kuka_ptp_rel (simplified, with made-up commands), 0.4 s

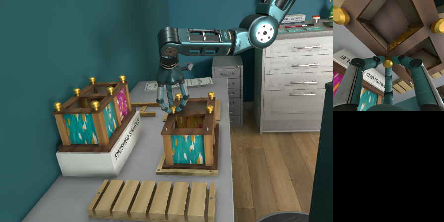R joints -78 28 71 -40 -97 -95, 242 431 156, -1 0 -100, -97 23 1, 19, tips 0 -20 151, 14 8 151, -15 9 151. Torso joints 833. Base. Camera -560 735 525, 86 -30 -40, -37 -92 -11

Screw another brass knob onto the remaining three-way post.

PTP_REL {A1 -0.18, A2 -2.56, A3 4.45, A4 0.11, A5 5.15, A6 -9.24}
GRIP(24.3)
SET_thumb({thumb_x 0.0, thumb_y -10.7, thumb_z 3.3})
SET_index({index_x 11.7, index_y 7.0, index_z 5.2})
SET_middle({middle_x -11.8, middle_y 7.4, middle_z 5.7})
